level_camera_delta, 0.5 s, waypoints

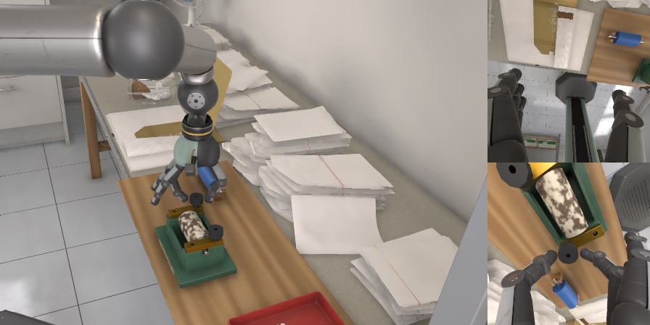R -61 612 841, 0 100 -1, -100 0 0, 33, tips 0 -26 144, 23 84 143, 0 25 146, -23 90 139. L -217 406 1177, 0 100 0, 48 0 -88, 126, tips 0 76 145, 23 -74 147, 0 -74 147, -23 -74 147. Base. Camera 726, 3 53 85, 100 -6 0

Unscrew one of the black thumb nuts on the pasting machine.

R500501499500628499502t500499500i500518487m500501501r500512489 L500500500 B500500500
